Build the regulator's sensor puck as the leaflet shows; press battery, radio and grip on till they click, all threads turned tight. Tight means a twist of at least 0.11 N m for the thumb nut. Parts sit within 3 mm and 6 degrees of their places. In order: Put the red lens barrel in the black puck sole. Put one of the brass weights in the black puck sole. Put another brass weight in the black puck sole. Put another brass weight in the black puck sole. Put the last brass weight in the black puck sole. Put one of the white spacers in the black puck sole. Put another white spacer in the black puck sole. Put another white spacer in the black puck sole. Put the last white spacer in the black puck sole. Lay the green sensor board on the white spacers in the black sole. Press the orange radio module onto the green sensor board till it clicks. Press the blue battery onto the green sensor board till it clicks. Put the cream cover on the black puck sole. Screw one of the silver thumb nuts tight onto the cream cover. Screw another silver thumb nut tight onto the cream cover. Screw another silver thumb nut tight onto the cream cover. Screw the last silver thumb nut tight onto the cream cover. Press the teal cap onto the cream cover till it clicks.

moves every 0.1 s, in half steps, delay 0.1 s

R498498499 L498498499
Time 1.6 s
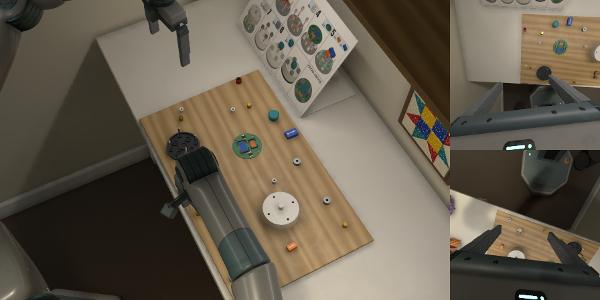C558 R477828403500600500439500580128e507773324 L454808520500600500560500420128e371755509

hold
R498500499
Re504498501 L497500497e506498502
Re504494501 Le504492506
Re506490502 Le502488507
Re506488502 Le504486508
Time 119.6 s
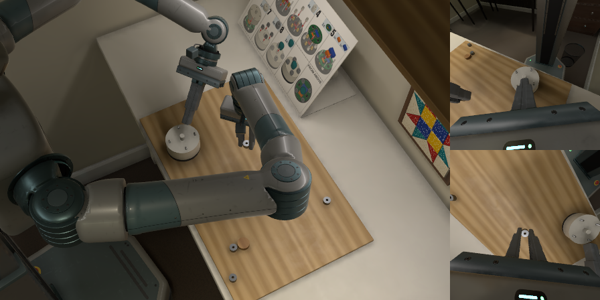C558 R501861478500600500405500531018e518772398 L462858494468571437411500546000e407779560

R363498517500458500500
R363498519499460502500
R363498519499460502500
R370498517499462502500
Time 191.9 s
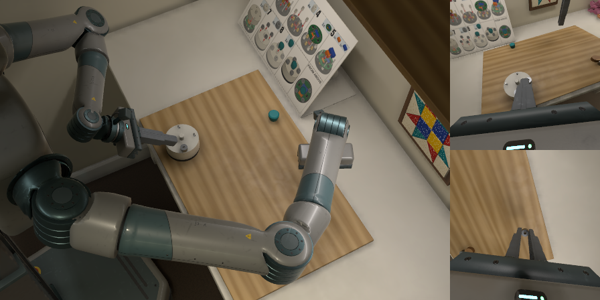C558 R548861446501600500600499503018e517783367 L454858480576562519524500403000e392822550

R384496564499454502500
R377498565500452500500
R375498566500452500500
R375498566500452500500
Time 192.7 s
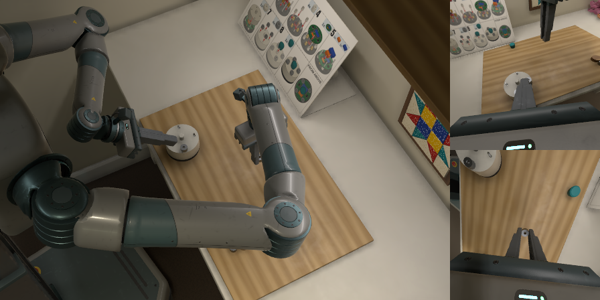C558 R509861467500600500584500554018e517786382 L454858480576562519524500403000e392822550

R377496567502450501500
R375498566500450500500
R375498566499450502500
R374498568499452502500 L498498499
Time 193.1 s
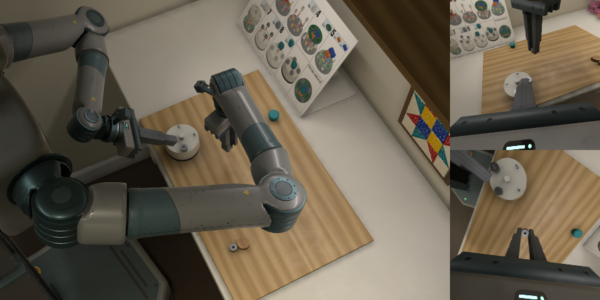C558 R489861478500600500566500575018e516787396 L454858480576562519524500403000e392822550

R377498567500452500500
R383498563500454500500
R391498557502458501500
R407498549502464501500
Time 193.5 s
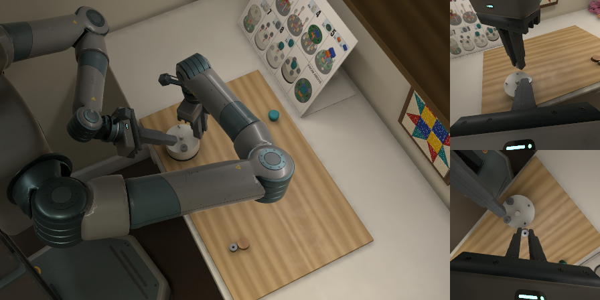C558 R469861489500600499543500590018e511788414 L454858480576562519524500403000e392822550

R423498540501470503500
R445498528500478500500
R463498518500486500500
R479498509
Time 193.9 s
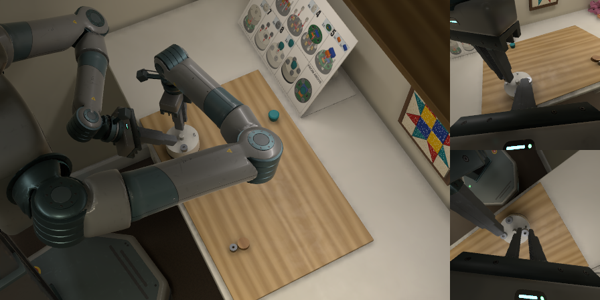C558 R457861496500600500528500596018e506789426 L454858480576562519524500403000e392822550

hold
R496498499
hold
hold
hold
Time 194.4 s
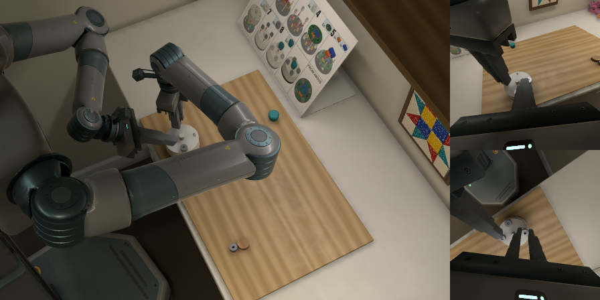C558 R456861497500600500526500597018e505789429 L454858480576562519524500403000e392822550

hold
R501500498
hold
hold
R499498497
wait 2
L499512497
L501526498
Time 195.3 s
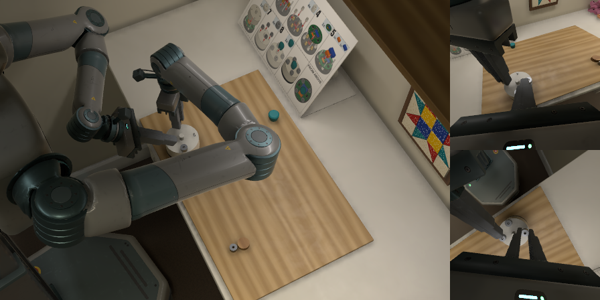C558 R456861496500600500526500597018e505789428 L454858480576562519524500403000e392822550

L501536498
L498534499e485508505
L498528499e490504505
L498520499
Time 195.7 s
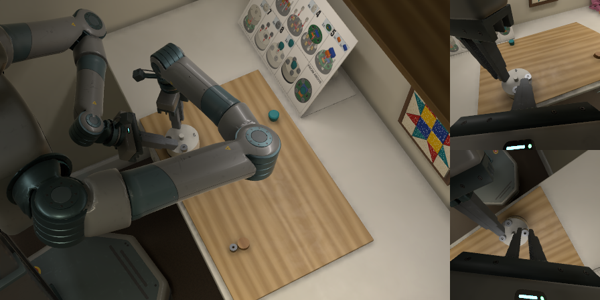C558 R456861496500600500526500597018e505789428 L454864480576562519524500403000e390825550

L499512497
hold
hold
hold
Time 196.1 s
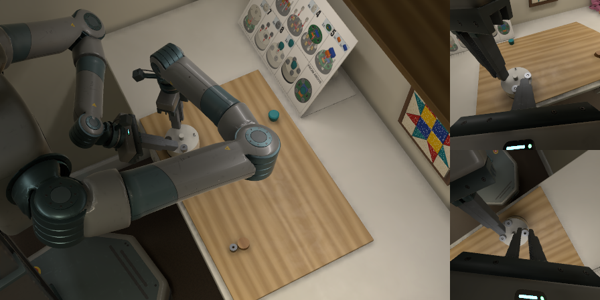C558 R456861496500600500526500597018e505789428 L454865480577561519524500403000e390825550

R501506498
R499514497
R499520497
R499520497
R500518500
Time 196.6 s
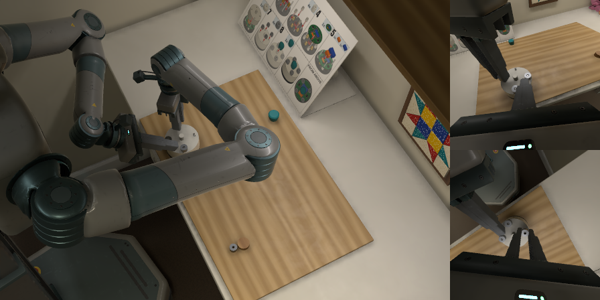C558 R456863496500600500526500597018e505791428 L455865480577561519524500403000e390825550

R500514500500506500500
R499510497500542500500
R499504497500584500500
R499500497500618500500
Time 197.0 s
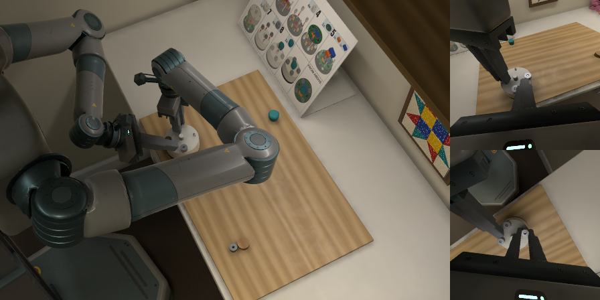C558 R456866496500600500531500595018e505793428 L455865480577561519524500403000e390825550

R499500497500632500500
R499500497500634500500
R499500497501634498500 L498506499499500502500
R499500497501636498500
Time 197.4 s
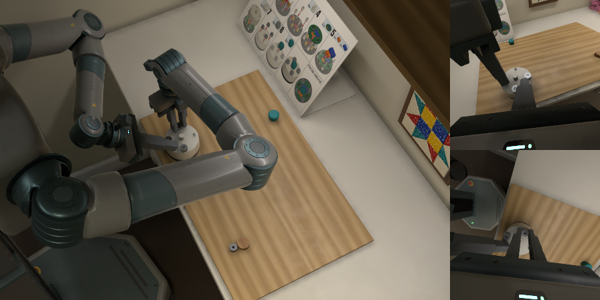C558 R456866496500600500585500553018e503798426 L455865480577561519524500403000e390825550

R499500497501636498500
R499500497500636500500
R499500497498636499500
R499500497498636499500
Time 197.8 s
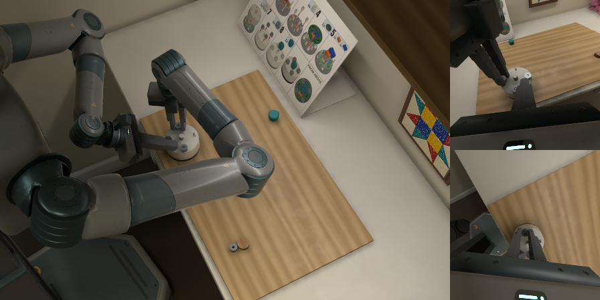C558 R456866496500600501598500480018e501805425 L455865480577561519524500403000e389825550

R499500497498636499500
R499500497498636499500
R499500497498636499500
R499500497498636499500
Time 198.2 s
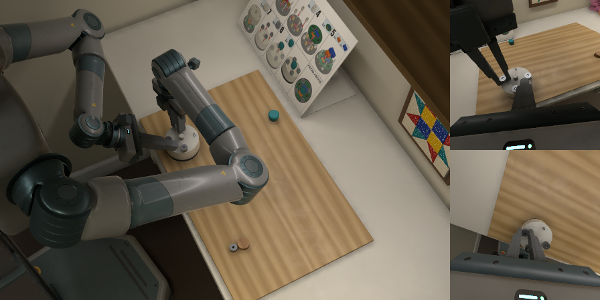C558 R456866496500600500556500417018e498812424 L455865480577561519524500403000e389825550

R499500497498636499500
R499500497498634499500
R499500497498628499500
R499500497500592500500
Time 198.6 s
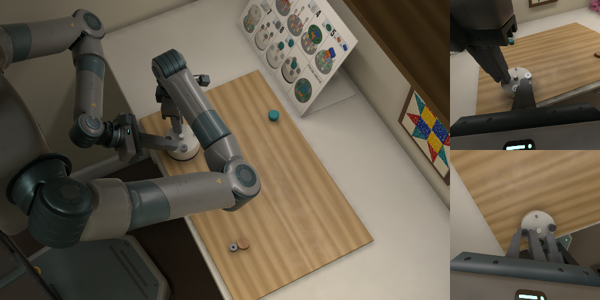C558 R456866496500600500482500402018e493820424 L455865480577561519524500403000e389825550

R499500497500552500500
hold
hold
hold
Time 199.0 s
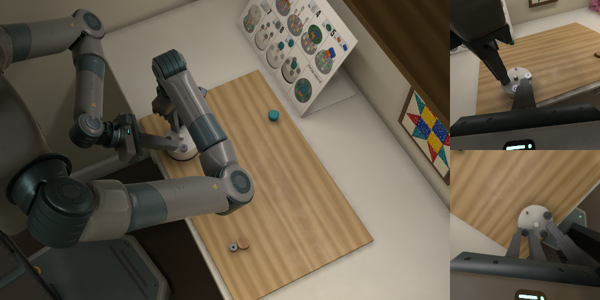C558 R456866497500600500445500417018e490825423 L455865480577561519524500403000e389825550

hold
R497500497500498500510
R497500497500498500507
hold
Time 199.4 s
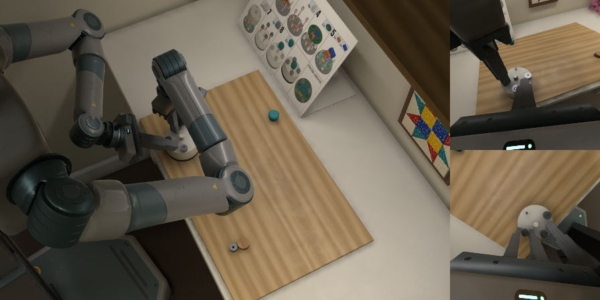C558 R455866496500600500444500417026e490825423 L455865480577561519524500403000e389825550

R501498498
R500498500500476500500e526462503
R500498500500432500500e561404508
R503498499500392500500e575372511
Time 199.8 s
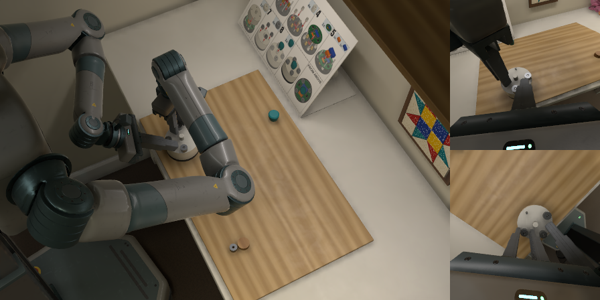C558 R455866496500600500450500414025e491824423 L455865480577561519524500403000e389825550

R503498497500368500500
R501498496499360502500
R499498497499358502500
R498498499501358503500
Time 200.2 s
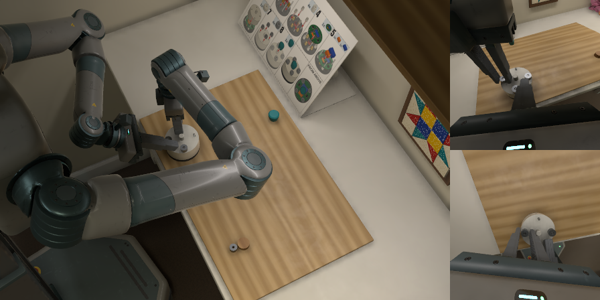C558 R456866496500600500519500402025e501806425 L455865480577561519524500403000e389825550

R498498499501358503500
R500498500501358503500
R498498499500358500500e514452509
R500498500500358500500
